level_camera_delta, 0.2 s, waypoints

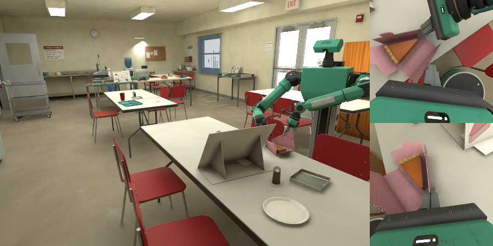R 567 621 1560, 7 70 -71, -99 -1 -11, 1. L 693 544 1574, -36 92 13, 32 -1 95, 0. Base. Camera 1394, -1 27 96, 100 2 0

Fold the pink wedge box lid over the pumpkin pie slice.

R501507501501499499499 L534487513502520517546 B500500500
